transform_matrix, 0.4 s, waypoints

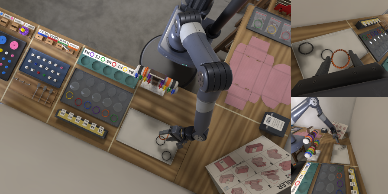R 610 148 119, 47 -55 -69, -26 -83 49, 60. Base. Camera 512 -11 1108, -6 -4 -100, -41 91 -1
matrix: 0.844 -0.265 0.467 0.610 0.046 -0.831 -0.554 0.148 0.535 0.489 -0.689 0.119; gripper: 0.060
base: 0.000 0.000 0.000

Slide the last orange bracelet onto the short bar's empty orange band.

matrix: 0.888 0.010 0.459 0.511 0.365 -0.624 -0.691 0.143 0.279 0.782 -0.558 0.173; gripper: 0.058
